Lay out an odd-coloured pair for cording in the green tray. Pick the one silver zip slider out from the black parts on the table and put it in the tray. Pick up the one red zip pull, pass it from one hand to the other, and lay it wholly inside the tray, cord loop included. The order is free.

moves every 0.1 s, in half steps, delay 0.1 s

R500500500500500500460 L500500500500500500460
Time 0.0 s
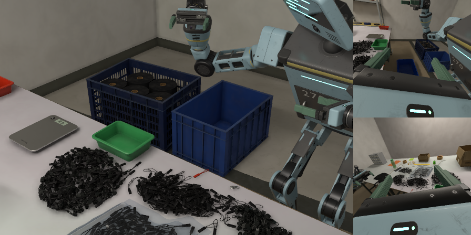C531 R509615599480507402402501521110e535683677 L596650516439513578579513560110e694686471

R502508490502498500460 L491502494498494501460
R506518477504494499460 L476506481492486506460
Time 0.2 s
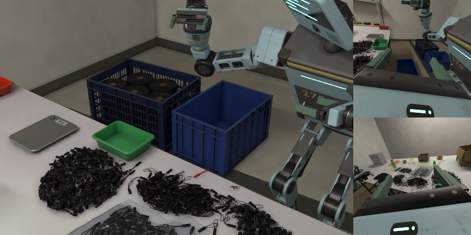C531 R509615599480507402402501520100e535683677 L596650515438513578579513560096e694686471

R508530461507488498460 L458508462485476511460
R511540451509482498460 L444510446478464515460
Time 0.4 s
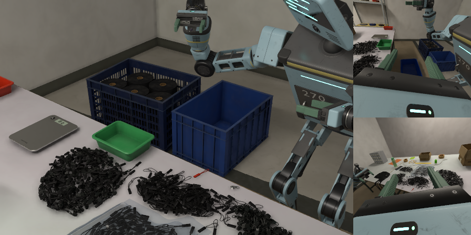C531 R510618596483509402402501517071e535683677 L593651513433514573574517565067e694686471

R514548444513478499460 L435504425470454521461
R516552436515474500500 L429496405462446527500
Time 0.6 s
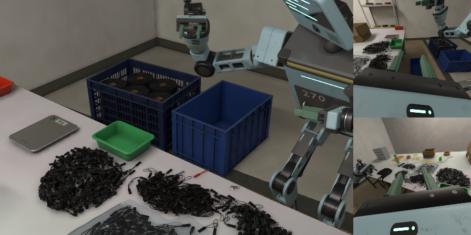C531 R511623590490513401401501510042e535683676 L586652506422516561563528573038e694685470

R517552434515472500500 L434484396457442532500
R514550439515474500500e484484481 L449472400456446534500e506480493
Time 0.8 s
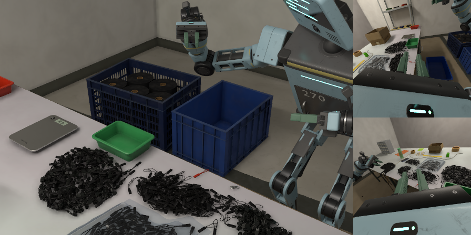C531 R513628583500518402400501500024e534682676 L578651495410515541543545578021e694683470

R513546443514476502500 L462460408454450536500e503482495
R514544444514476503500 L476450415449454537500e489506501
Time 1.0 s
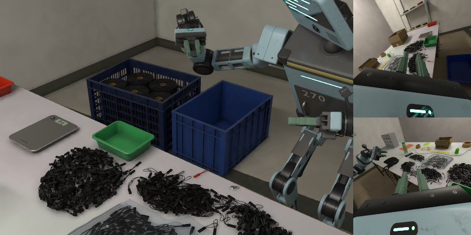C531 R514634576510524403400501490024e532680674 L573648485403508521521563575021e694681469

R514546444514476503500 L487440422443456537500e463550517
R515550440514474503500 L496430429436454539500e442576533
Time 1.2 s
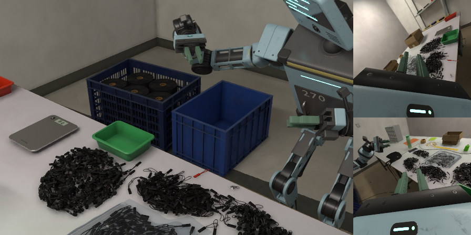C531 R516639570518529406402500481024e530679671 L571642476400497505500578562021e694681469

R517554434514472503500 L506418436429450542500
R518556430515472504500 L520412456424450540500
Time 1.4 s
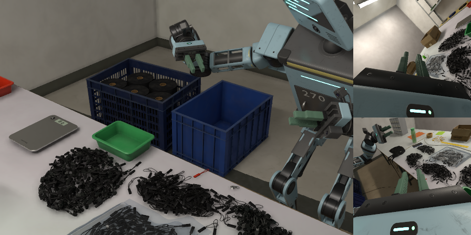C531 R518644563527534410404500471024e527679665 L571634469402481490479589540021e688689472

R518558430515472506500 L528412480418454539500
R516556432514472508500 L526420511413462533500
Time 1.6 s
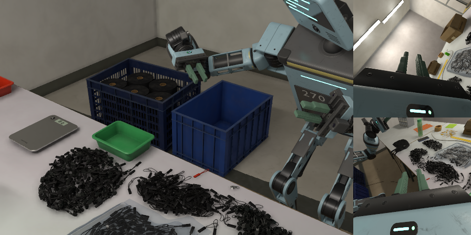C531 R520650555536540416408500461024e525680656 L573624465409463482461592507021e683694475

R518558430514470508500 L521434538408466528500
R518558430514470510500 L511454554406466519500
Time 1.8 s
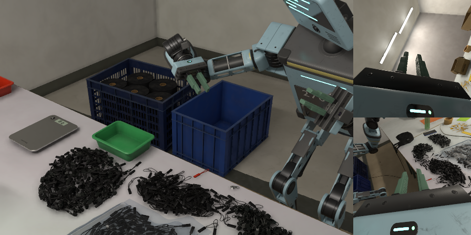C531 R521656548544545422413500451024e523681646 L576616467416447485453583471021e680696476

R518556430514472510500 L497478559407464509500
R518556430513472512500 L490496555408462503500
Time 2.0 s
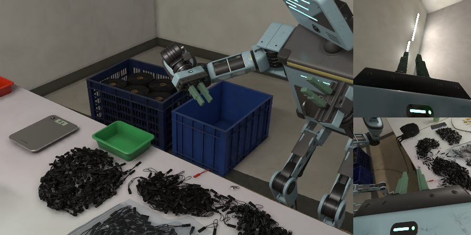C531 R524664538552552433421500439024e522681632 L576611475421438497457558431021e679694476

R518558430513472512500 L486506546411456500500
R518558430512472511500 L484514539411454500500
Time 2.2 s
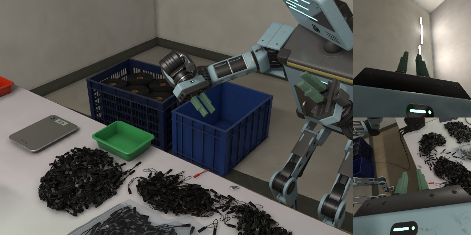C531 R526669532556557439426500432024e523680627 L575612480422438504465538414021e680693475

R518556430511470513500 L479518540411456502500
R519558433511470515500 L476528545409460501500
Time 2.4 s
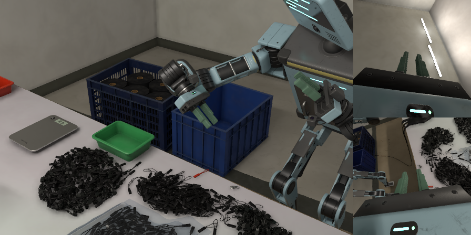C531 R528676525560561448434500424024e524679617 L573613484420441511482506402021e681690474

R519560435511472515500 L474536553407466501500
R522566438509472515500 L475542558404470502500
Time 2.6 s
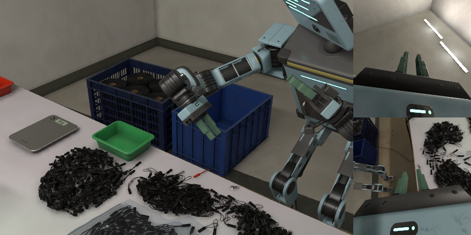C531 R530682517562567458444500417024e526676607 L571617489419445519496472404021e681688472

R525568442507474514500 L477544556404474504500
R526574449505478512500 L483542551409480508500e498482493
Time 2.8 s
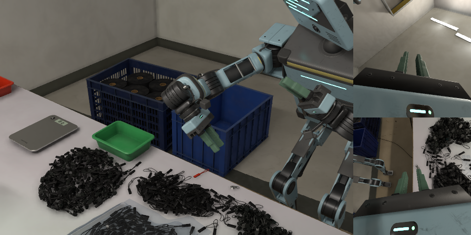C531 R533689511562571467453500412024e530674597 L568621496417453529506440420021e681684471

R528576456504484509500 L490538545418486512500e492498500
R527570466502490507500 L493534535433490512500e491504502
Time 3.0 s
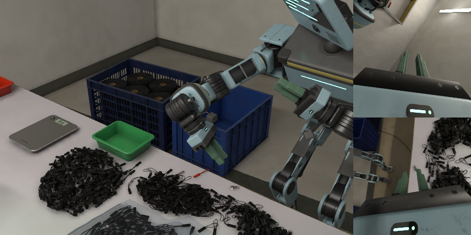C531 R535697506562574473460500408024e534672589 L566626501416461538514418445021e681681470

R526562478 L497524528446492511500
R522550487 L498518522461496508500
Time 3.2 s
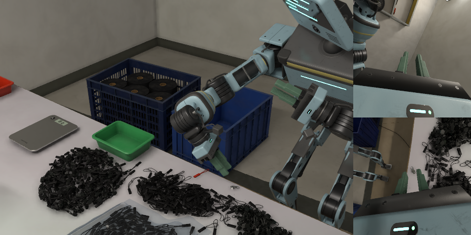C531 R539705502561575476463500407024e538673585 L566629504416467543519408467021e680682470

R517538492 L498512516473498508500
R510524494 L498508508484500504500
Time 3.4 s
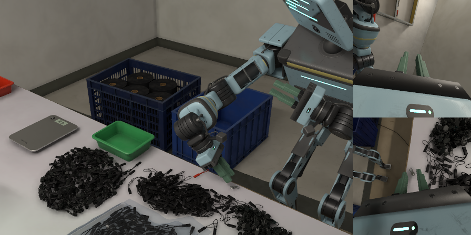C531 R541710501561575476463500407024e539676584 L566631507416470546522405479021e680682470

hold
hold
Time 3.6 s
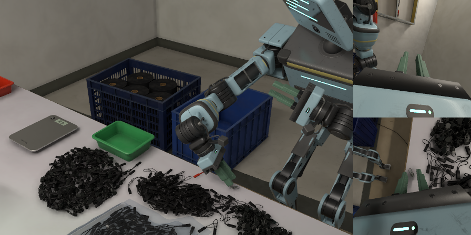C531 R542712501561575476463500407024e540677584 L565632507417472548524404484021e679683471

hold
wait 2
R502504500
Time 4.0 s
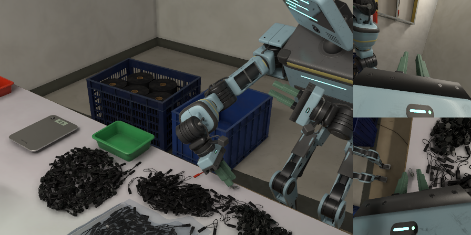C531 R542712501561575476463500407024e540678584 L565632507417472548524404484021e679683471

R504506501
R504508499
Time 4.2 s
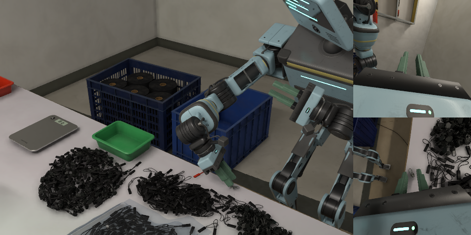C531 R542713501561575476463500407024e540678584 L565632507417472548524404484021e679683471

R504508499
R504510499
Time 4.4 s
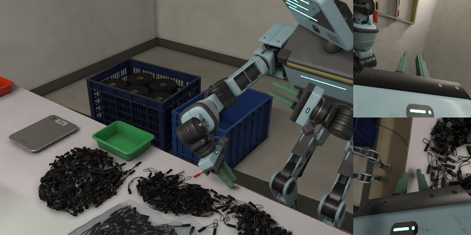C531 R542713500561575476463500407024e540678584 L565632507417472548524404484021e679683471

R504508501
R504508499
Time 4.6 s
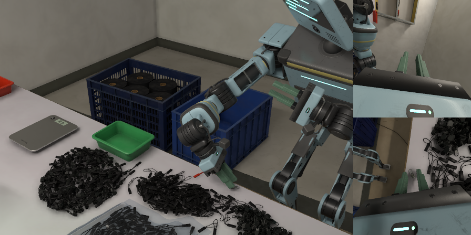C531 R543714500561575476463500407024e540679584 L565632507417471548524404484021e679683471

R502510499
R502510499
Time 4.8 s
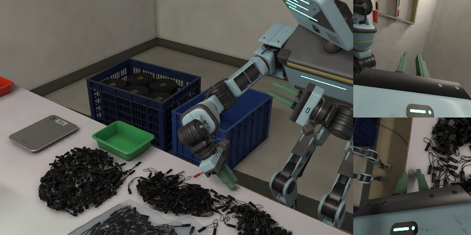C531 R543715500561575476463500407024e540680584 L565632507417471548524404484021e679683471

R500508500
R500508500
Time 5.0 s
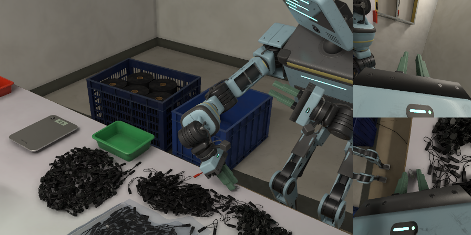C531 R543716500561575476463500407024e541680584 L565632507417471548524404484021e679683471

R500508500
R500508500
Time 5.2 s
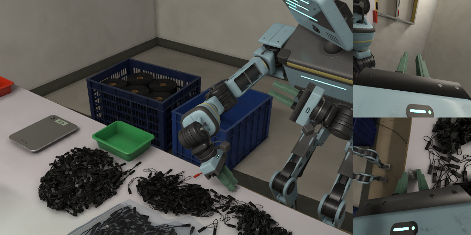C531 R543717500561575476463500407024e541680584 L565632507417471548524404484021e679683471

R500510500
R500500500
hold
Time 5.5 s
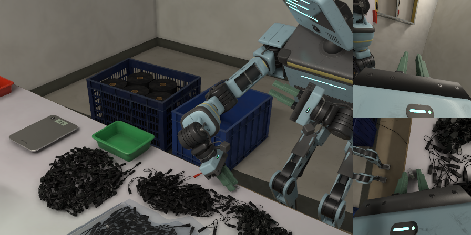C531 R543717500561575475463500407024e541680584 L566631507417471548524404484021e679683471

hold
hold
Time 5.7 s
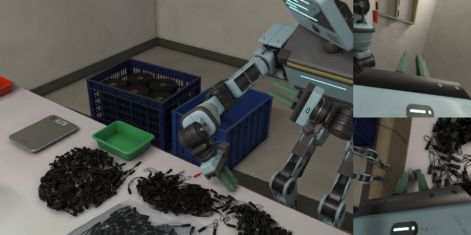C531 R543717500561575476463500407024e541680584 L565632507417472548524404484021e679683471

hold
hold
R500500500500500500484
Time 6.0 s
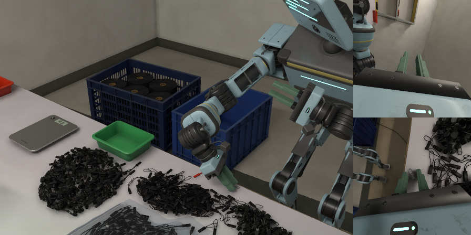C531 R544717500561575476463500407024e541681584 L565632507417471548524404484021e679683471

hold
hold
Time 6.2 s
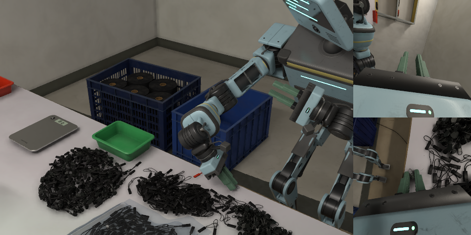C531 R544717500561575476463500407011e541681584 L565632507417471548524404484021e679683471

hold
hold
R500500500500500500497
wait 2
Le503492497
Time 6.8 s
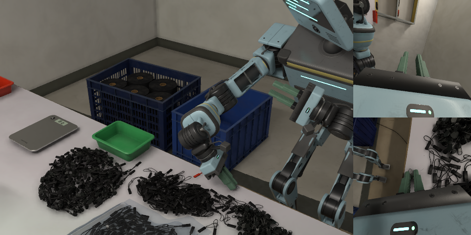C531 R544717500561575476463500407010e541681584 L565632507417471548524404484021e679683471

Le511478490
Le511468488
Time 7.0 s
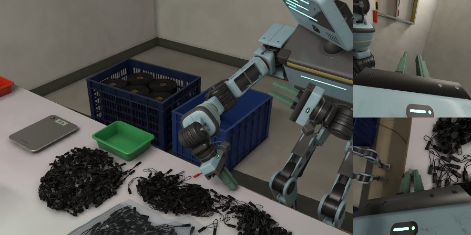C531 R544717500561575476463500407010e541681584 L565632507417471548523404484021e679682470

Le513468489
Le511470490
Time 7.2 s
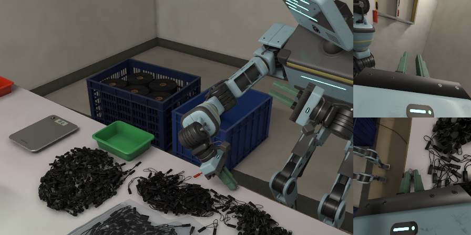C531 R544717500561575476463500407010e541681584 L565632507417471548524404484021e681679469

Le510474492
Le508476494
